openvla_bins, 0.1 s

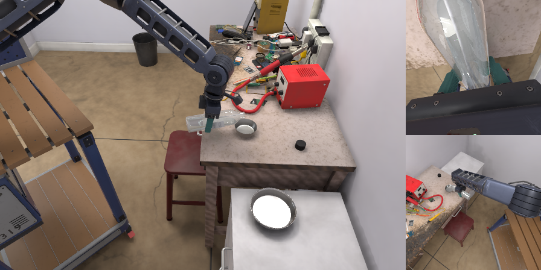R 17 -43 991, -15 70 70, 3 71 -70, 54. Camera 1480, 0 -70 -71

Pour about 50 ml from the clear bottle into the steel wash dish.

128 129 129 128 126 130 104
